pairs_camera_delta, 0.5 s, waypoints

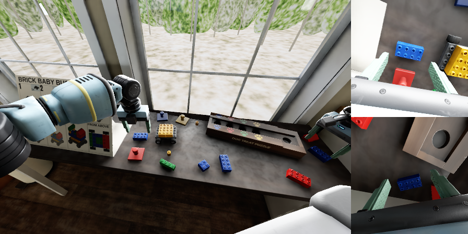R 563 109 494, 0 75 66, -30 -63 72, 81. L -165 56 569, -1 74 67, 100 2 -1, 82. Base. Camera 1289, 0 -74 -67

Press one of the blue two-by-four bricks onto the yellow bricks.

R: position x=+53 y=+17 z=+3 rotation rx=+0.0 ry=-0.4 rz=-0.3 | L: position x=+0 y=-1 z=-1 rotation rx=+0.0 ry=-0.1 rz=-0.1 | base forward=+0 left=+0 turn_left=+0.0
